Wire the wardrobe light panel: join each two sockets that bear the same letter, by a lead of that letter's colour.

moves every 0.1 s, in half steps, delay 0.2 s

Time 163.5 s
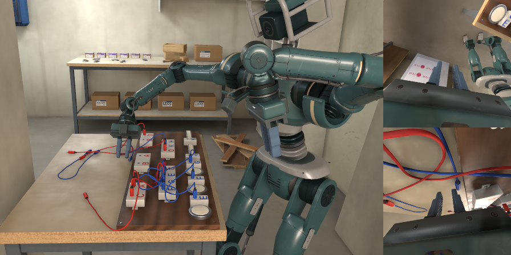C518 R434639568495580440600500491023e485568651 L548576435526596504482500598026e608531435

R495490494
R501478502
R520460517
R535450530
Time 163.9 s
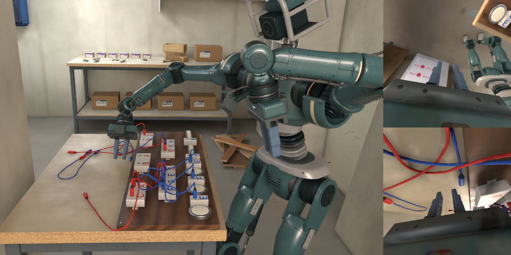C518 R432637566495580440600500491023e485568651 L548576435526596504482501598026e608531435

R527466522
hold
hold
hold
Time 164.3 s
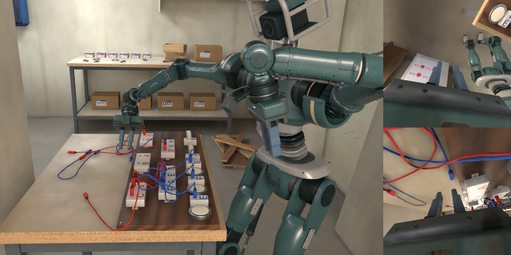C518 R438629571494580440600500491023e490565657 L548576435526596504482501598026e608531435

R505510484500494500497
R508520467500488500500
R508532458500486500500
R509536460500486500500
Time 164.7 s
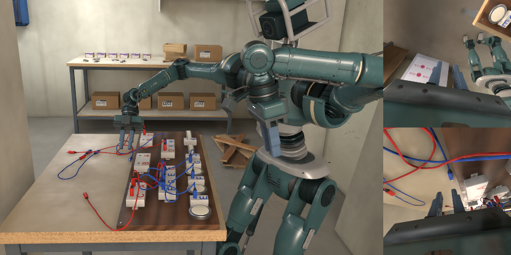C518 R438631568497580440600500494020e487566654 L548576435526596504482501598026e608531435

R508536476500490500500
R504530494
R503520505
R504510507
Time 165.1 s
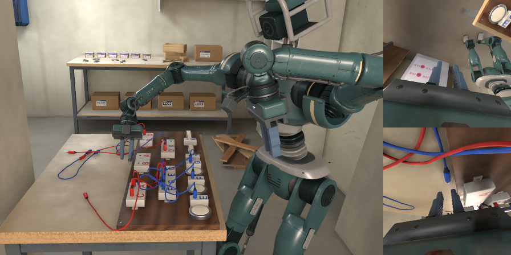C518 R440638561502580440600500503020e484569649 L548576435526596504482501598026e608531435

R502504513
R501500515
R500500513
R500500509
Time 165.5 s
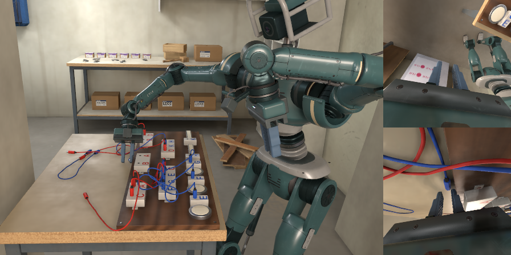C518 R440640564502580440600500503020e485569651 L548576435526596504482501598026e608531435

R500500504
hold
hold
R500500500500500500480
